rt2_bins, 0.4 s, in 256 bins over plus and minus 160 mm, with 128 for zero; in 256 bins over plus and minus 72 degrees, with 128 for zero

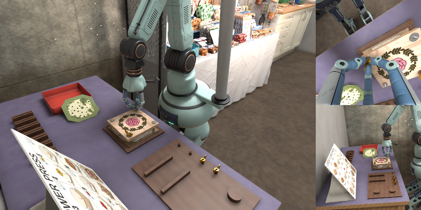R 263 33 69, 0 -1 -100, 86 50 0, 9, tips 0 -15 146, 10 5 145, -10 6 145. Base. Camera 690 650 560, -56 -62 -54, -75 66 1

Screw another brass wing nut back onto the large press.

0 128 129 127 128 128 128 255 128 128 128 128 128 128 128 128 128 128 128 128
